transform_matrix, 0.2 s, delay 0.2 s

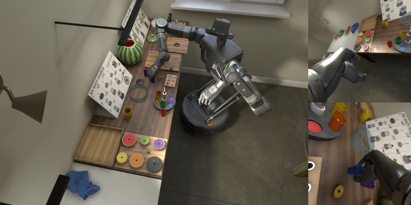R 535 -168 48, 7 -24 -97, 96 29 0, 22, tips 15 18 124, 15 67 125, 7 44 72, -10 41 65, -21 39 58. L 435 351 319, 0 0 -100, -100 0 0, 33, tips 15 -13 125, 15 -80 126, 6 -43 74, -10 -41 66, -22 -39 59. Base. Camera 982 817 1314, -23 -50 -83, -89 46 -3
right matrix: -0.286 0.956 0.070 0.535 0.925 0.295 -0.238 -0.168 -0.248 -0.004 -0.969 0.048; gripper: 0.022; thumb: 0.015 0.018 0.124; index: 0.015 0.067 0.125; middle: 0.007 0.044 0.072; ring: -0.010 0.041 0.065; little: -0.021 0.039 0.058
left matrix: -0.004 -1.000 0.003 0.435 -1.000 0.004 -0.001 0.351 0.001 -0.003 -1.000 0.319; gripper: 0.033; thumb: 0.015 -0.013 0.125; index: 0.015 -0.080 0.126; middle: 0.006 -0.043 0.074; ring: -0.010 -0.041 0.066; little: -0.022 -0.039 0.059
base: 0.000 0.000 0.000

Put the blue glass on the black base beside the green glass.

right matrix: -0.286 0.956 0.070 0.533 0.925 0.295 -0.238 -0.164 -0.248 -0.004 -0.969 0.063; gripper: 0.007; thumb: 0.016 0.034 0.122; index: 0.018 0.052 0.122; middle: 0.007 0.044 0.068; ring: -0.010 0.040 0.061; little: -0.020 0.040 0.055
left gripper: 0.034; index: 0.015 -0.079 0.126; ring: -0.010 -0.040 0.065; little: -0.021 -0.039 0.059
